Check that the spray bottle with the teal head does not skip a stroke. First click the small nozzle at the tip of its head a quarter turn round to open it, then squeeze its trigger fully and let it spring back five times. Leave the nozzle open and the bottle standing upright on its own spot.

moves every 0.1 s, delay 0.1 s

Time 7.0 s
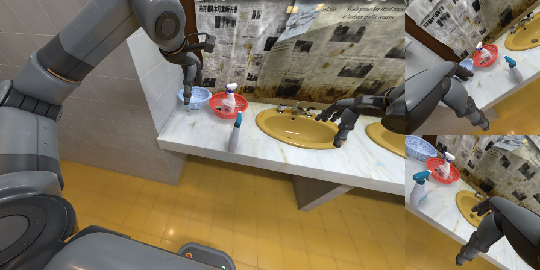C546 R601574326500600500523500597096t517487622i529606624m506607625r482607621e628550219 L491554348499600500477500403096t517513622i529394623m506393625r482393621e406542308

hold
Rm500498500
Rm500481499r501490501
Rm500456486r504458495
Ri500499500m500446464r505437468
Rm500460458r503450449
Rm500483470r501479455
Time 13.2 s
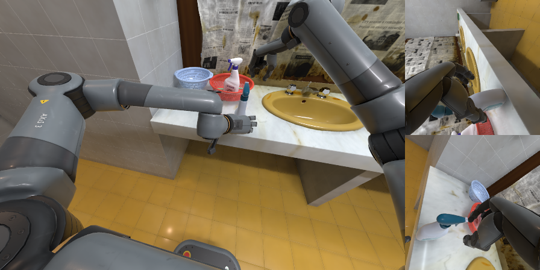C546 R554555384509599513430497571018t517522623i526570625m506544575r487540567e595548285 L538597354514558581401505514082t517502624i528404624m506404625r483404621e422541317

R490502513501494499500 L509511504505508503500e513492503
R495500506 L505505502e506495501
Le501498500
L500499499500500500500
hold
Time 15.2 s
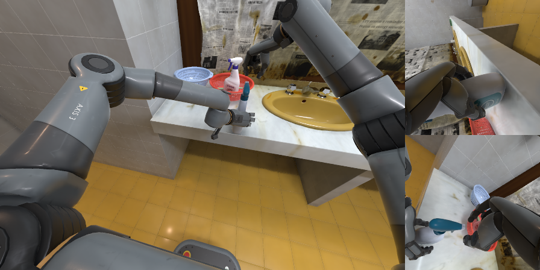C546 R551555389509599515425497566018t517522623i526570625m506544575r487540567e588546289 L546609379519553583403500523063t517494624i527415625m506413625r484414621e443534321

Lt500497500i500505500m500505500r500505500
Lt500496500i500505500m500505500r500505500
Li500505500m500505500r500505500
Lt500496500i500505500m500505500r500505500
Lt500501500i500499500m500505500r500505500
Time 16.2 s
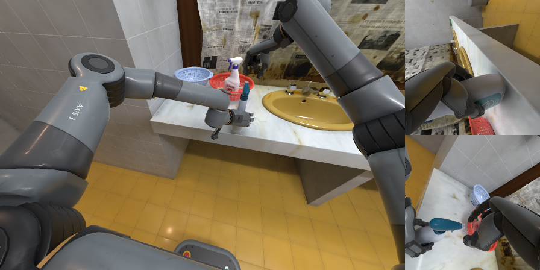C546 R551555389509599515425497566018t517522623i526570625m506544575r487540567e588546289 L546609379519553583403499523049t517489624i526423625m506423625r485425621e443534321

L498500500500509500500t502477496i499513497m500508498
L497500500500513500500i499513498
L496500500500517500500
L496500501500517500500m500507499
L497500502500513500500
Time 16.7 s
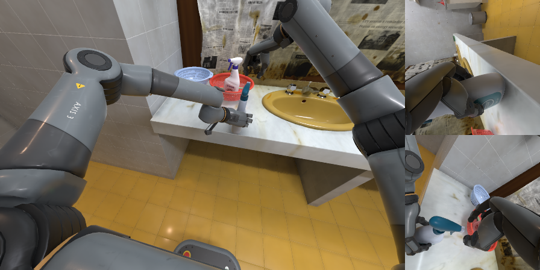C546 R551555389509599515425497566018t517522623i526570625m506544575r487540567e588546290 L546609378537553576410499544047t517487624i526424625m506424624r485425621e442532321

L498500501500508500500
hold
hold
R499507502500499500500
R498515504
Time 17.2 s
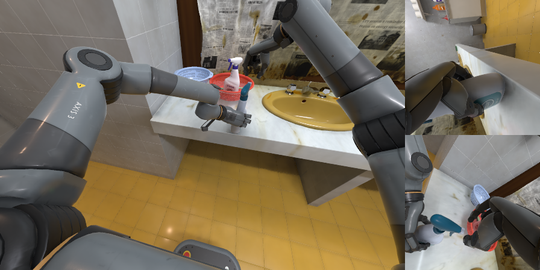C546 R551555389509599515425497566018t517522623i526570625m506544575r487540567e588546289 L545609379544553572415499552047t517487624i526424625m506424625r485425621e443531320

R499520505500499499500
R500520504500498499500t500503500i500498500
R501516502 L500500500
R500511501t500509498i499492498m500500498r500500498
Rt500501500i500499500m500500499r500500499
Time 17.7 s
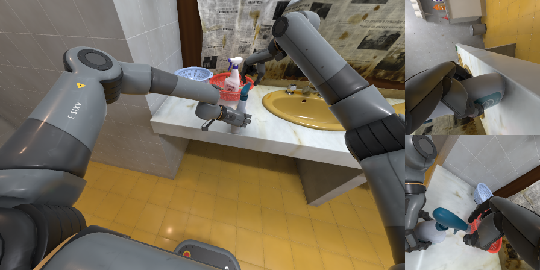C546 R551564391509598515423498564015t517525623i525568625m506544575r487540567e587550290 L545609379544553572415499552047t517488624i526424625m506424625r485425621e443531320

R500502500t501506499i500495499m500500499r500500499
Rt500498501i500502501m500500501r500500501
Rt500502501i500498501
Rt500502501i500498501
Rt500504500i500496500
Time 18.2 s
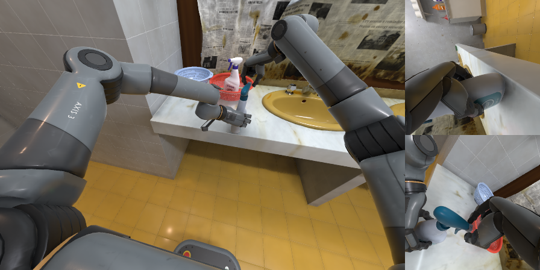C546 R551566391509598515423498564008t517529624i525564625m506544575r487540567e588550290 L546609379544553573415499552047t517488624i526424625m506424625r485425621e443531320

Rt500505500i500495500
Rt500505500i500495500
Rt500504500i500499500
Rt500506498i499493497m500500499r500500499
Rt501513495i499486494m500500497r500500497
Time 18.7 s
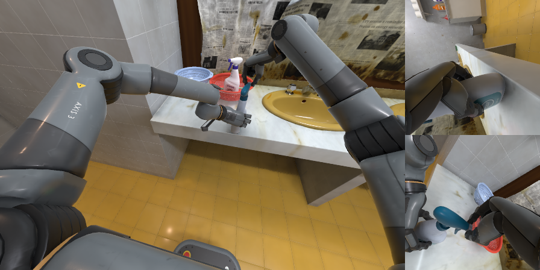C546 R551565391509598515423498564003t517533624i525561625m506544575r487540567e588550290 L546609379544553572415499552047t517488624i526424625m506424625r485425621e443531320

Rt502518493i498480492
Rt502518493m500500497r500500497
R500499500502500503500m500500497r500500497
R501499499504500506500m500500497r500500497
R503499498506500511500m500500497r500500497
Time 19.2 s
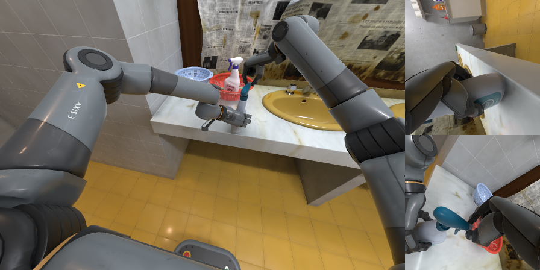C546 R551566391507598516424494564001t516534623i525559625m506544570r487540562e588551289 L546609379544553573415499552047t517488624i526424625m506424625r485425621e443531320

R504499498508499515500
R503500498509499516500t503517494m500500497r500501497
R503500497509500517500
R503500497509500517500m500500497
R503500498509499517500r500501499
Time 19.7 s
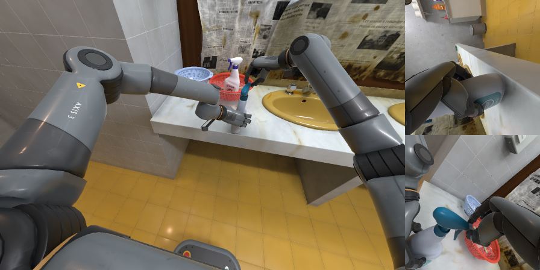C546 R551566391480593531429464561000t516535623i525560625m506544566r487541558e597562283 L545609379544553573415499552047t517488624i526424625m506424625r485425621e443531320

R503501498509499517500
R503501498510499517500t504517494m500501499r500501499e506524486
R502501498510499517500
R502501498509499517500
R502501498509499517500
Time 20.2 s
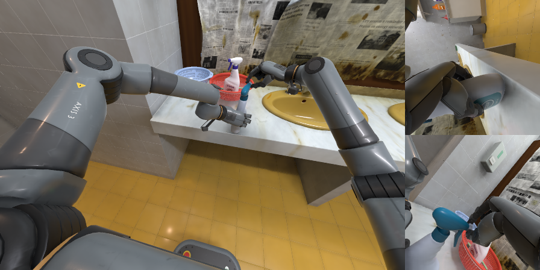C546 R552566391453575545445434551001t516535623i525560625m506545564r486542557e600576275 L545609379544553573415499552047t517488623i526424625m506424625r485425621e443531320

R502502498510500517500
R502502499509500517500
R502502499509499517500
R502502499510499517500
R502502499510499517500
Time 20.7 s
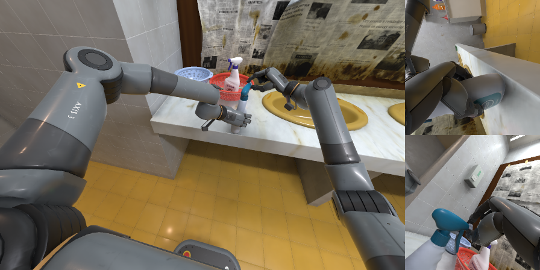C546 R552567390433549556469413538001t516535623i525559625m506545564r486542556e594590271 L546609379544553573415499552047t517488623i526424625m506424625r485425621e443531320

R502503499510499517500
R501503499510500517500
R500503499509500517500
R500503500509499517500
R501503500510499516500 Lt504478497m500507498r500503500
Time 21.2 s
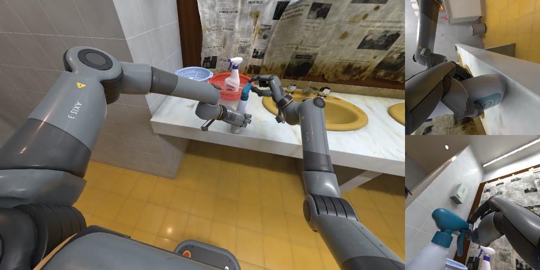C546 R552567390422515561499402521001t516534623i525559625m506545564r486542556e581600271 L546609379544553573415499552047t516488623i526424625m506424625r485425621e443531320

R500503500510500516500
R500503500509500515500
R500502500507500512500
R500501500504500507500
R500500500502500503500
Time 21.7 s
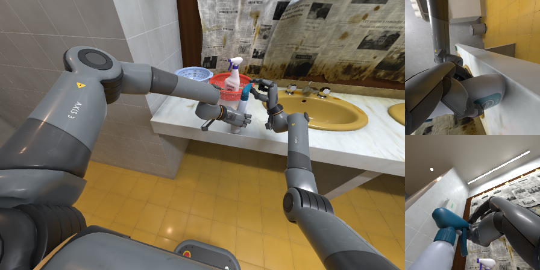C546 R552568390422485561524403506001t516534623i525559625m506545564r486542556e570601275 L546609379544553573415499552047t517488624i526424625m506424625r485425621e443531320

hold
hold
Rt503513496i499486494
Rt501505499i500495499
Rt500499500i500501500
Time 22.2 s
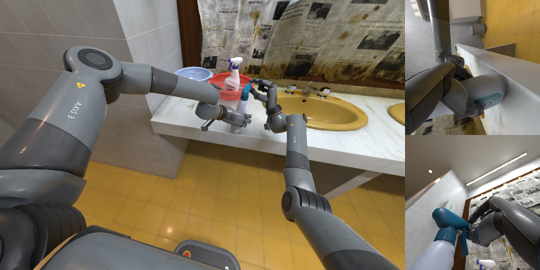C546 R552568390423483561525403505002t517534623i525559625m506545564r486542556e569600276 L546609379544553573415499552047t517488624i526424625m506424625r485425621e443531320

Rt500499500i500501500
Rt500499500i500502500
Rt500499500i500502500
Rt500498500i500504500
Rt500498499i500503500
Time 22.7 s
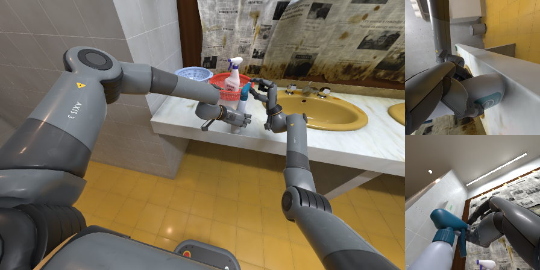C546 R552568390423483561525403505007t516531624i525562625m506545564r486542556e569600276 L546609379544553573415499552047t517488624i526424625m506424625r485425621e443531320

hold
Rt500499500m500499505r500499504
R501501499t500499501m500498507r500499505
R505501496m500499507r500499505
R510502492499500500500t500497500i500503500m500500506r500499505
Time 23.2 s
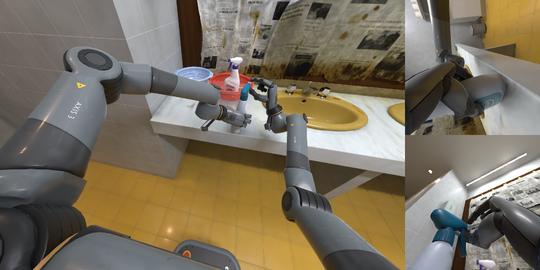C546 R553568390423483561525403505009t516528623i525565625m506543569r487541561e569600276 L546609379544553573415499552047t518488624i526424625m506424625r485425621e443531320

R512503490494499502500t501491500i501508500r500499505
R511502490489499505500t500486500i501513500e509517479
R510501491486499506500t500483500i501516500m500500501r500500502
R510501491484499507500t500483500i501517500
R509501491484499507500t500486500i501514500
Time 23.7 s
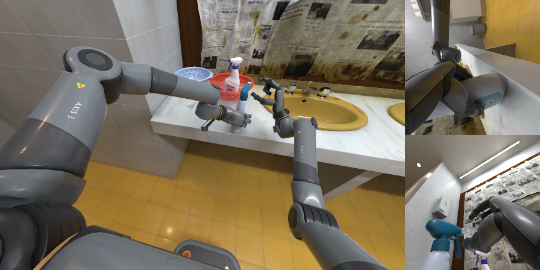C546 R559569385423490562532409525038t516509624i527584625m506543574r487540566e574609265 L545609379544553573415499552047t518488624i526424625m506424625r485425621e443531320

R508501491484499507500
R506501492483500507500
R505501493483500507500
R503501494483499507500
R502502495483498507500e549479482
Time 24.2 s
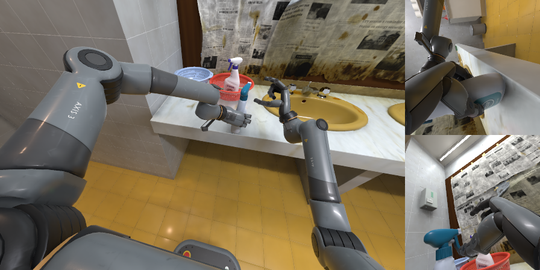C546 R563570381423499563542424549051t516501624i528592625m506543574r487540566e584611255 L545609379544553573415499552047t518488624i526424625m506424625r485425621e443531320

R501503496483498507500e555467485
R500503496484499507500
R498503496483499507500
R498504497483499507500
R499506497482499506500
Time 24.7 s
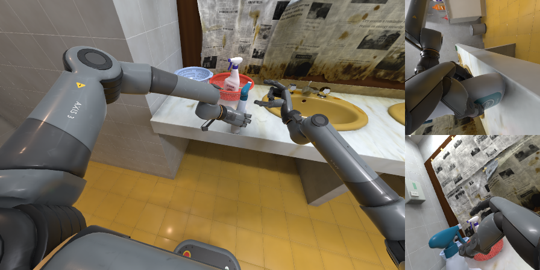C546 R563572379420508560549451572051t516501624i528592625m506543574r487540566e615584248 L545608379544553573415499552047t518488624i526424625m506424625r485425621e443531320

R498507497482499506500
R498506498482500506500
R496507498482499506500e507443509
R494508497483499506500e502444511
R493509496483499506500e497445512 Le500501500
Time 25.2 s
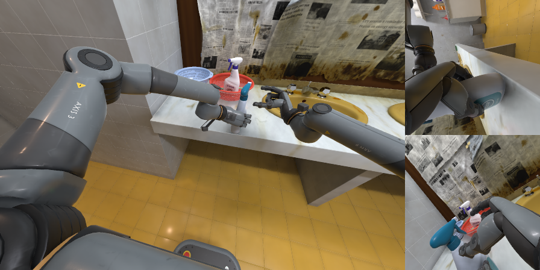C546 R561575378418516555552479583051t516501624i528592625m506543574r487540566e622559251 L546609379544553573415499552047t518488624i526424625m506424625r485425621e443531320

R495508497485499505500e493452512
R495506498489499504500e492460509
R497505499493500502500e494476506
hold
R500501500
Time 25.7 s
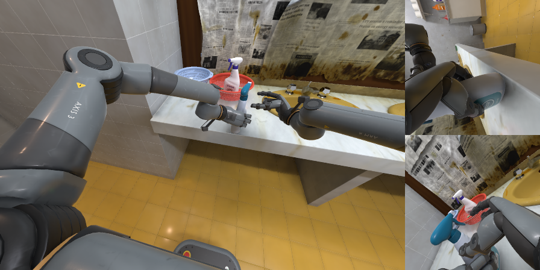C546 R559578377417520551552500585051t516501624i528592625m506543574r487540566e620538255 L546609379544553573415499552047t518488624i526424625m506424625r485425621e443531320

hold
R498500501
R492502505
R485504510501499499500e491499517
R480505513e488495520
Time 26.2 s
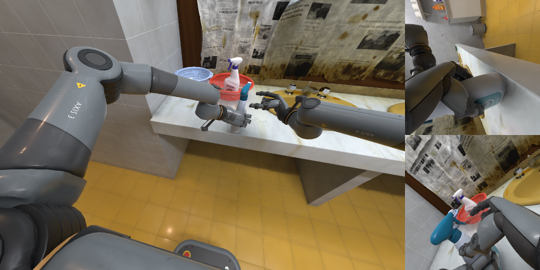C546 R557579378416521551552500585051t516501624i528592625m506543574r487540566e619538257 L545609379544553573415499552048t518488624i526424625m506424625r485425621e443531321

R479504514t501502500i500499500e486496522
R483503511501500500500t501504500i500496500e488497518
R489503507e491496512
R494501503t500503500i500497500e496498505 Lt501478497r500504499
Rt500508500i499493500r500500499e499500501
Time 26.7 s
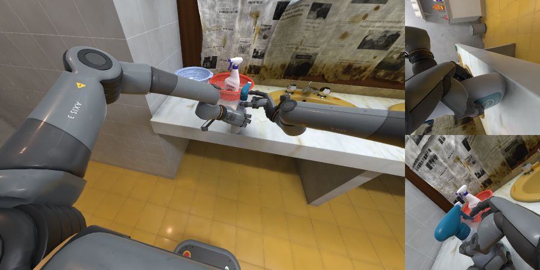C546 R548581383416520550551498586045t517504624i527588625m506543574r487540566e613536267 L545609379544553573415499552047t517488624i526424625m506424625r485426621e443531320

Rt500501500i500499500r500500501
Rt500506500i500494500r500500499
Rt501517499i499483498m500500498r500500498
Rt502532495i498469494m500500497r500500497
Rt503537492i497464491m500500497r500500497
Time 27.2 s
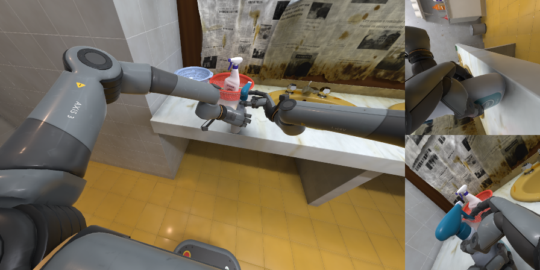C546 R548580383416521550551498586035t517511624i527581625m506543573r487540565e612536267 L545608379544553573415499552048t517488624i526424625m506424624r485426621e443531320

R501500500t502536492m500500497r500500497
Rt502541487i497469488m500500497r500500497
Rt502542486i497468488m500500497r500500497
Rt502541486m500500497r500500497
Rm500500497 Lt503476497m500506499r500503499
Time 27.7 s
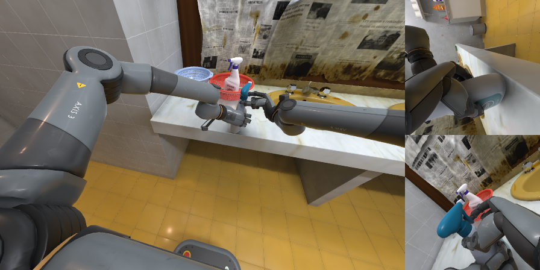C546 R547580383416521550551499586025t518517624i526573625m506543568r487540560e613535267 L546608379544553573415499552048t516489624i526424625m506424624r485426621e443531320

Ri497467487m500500497r500501498
hold
R500500500500500500500t501539487m500501498r500501498
hold
Lr499502500
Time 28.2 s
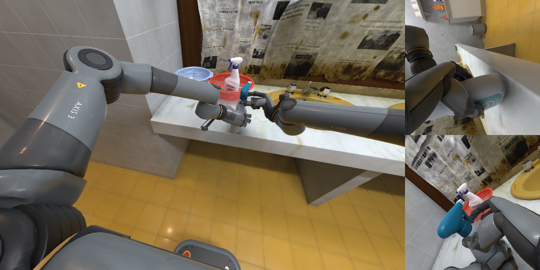C546 R547580383415521549550501586025t517518624i526573625m506544564r487542557e612535267 L545608379544553573415499552049t517489624i526424625m506424625r485425621e443531320

hold
R500500500500500500500
hold
hold
hold
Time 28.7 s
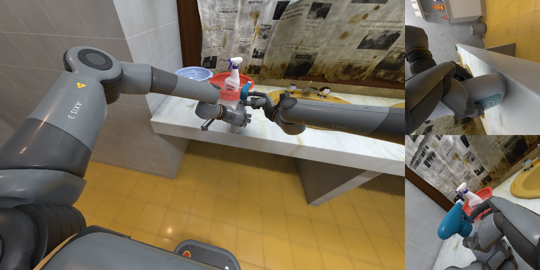C546 R547580383415520549550502586025t516518624i526573625m506545564r487542557e612534267 L545608379544553573415499552049t517489624i526424625m506424625r485425621e443531320

Rt503537488i497468488r500501500
Rt501519496i499484496 Lt504476496r499503499
Rt500499500i500500501r500499500
Ri500501500r500499500
Rt500500499i500499500
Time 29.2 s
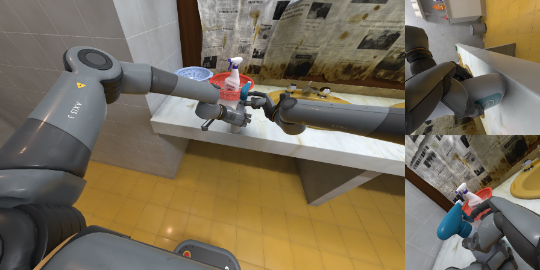C546 R547580383415520549551502586032t516513624i526579626m506545564r487542557e612534267 L545608379544553573415499552048t517488624i526424625m506424625r485426620e443531320

Rt500502500i499496499
Rt501502500i500496499
Rt501496500i500501500m500499504r500499504
Rt502492500i501505500m500499507r500499505
Ri501506500m500499507r500498506
